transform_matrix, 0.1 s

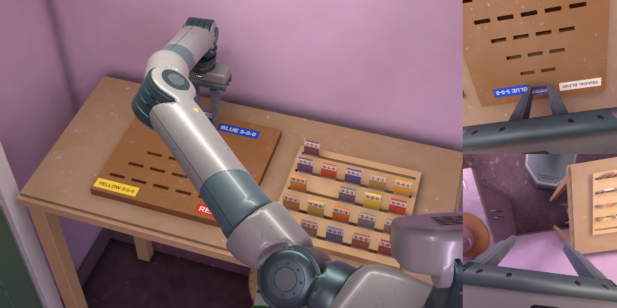R 681 -21 241, 0 0 -100, 0 100 0, 128. L 512 784 65, 0 0 -100, -29 96 0, 37. Base. Camera -500 -86 1316, 54 43 -72, 59 -81 -3
right matrix: -1.000 0.000 -0.002 0.681 0.000 1.000 -0.002 -0.021 0.002 -0.002 -1.000 0.241; gripper: 0.128
left matrix: -0.958 -0.286 -0.001 0.512 -0.286 0.958 0.001 0.784 0.001 0.002 -1.000 0.065; gripper: 0.037
base: 0.000 0.000 0.000

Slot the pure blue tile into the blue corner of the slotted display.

right matrix: -1.000 0.000 -0.002 0.681 0.000 1.000 -0.001 -0.021 0.002 -0.001 -1.000 0.241
left matrix: -0.958 -0.286 -0.003 0.511 -0.286 0.958 0.001 0.785 0.002 0.002 -1.000 0.064; gripper: 0.047
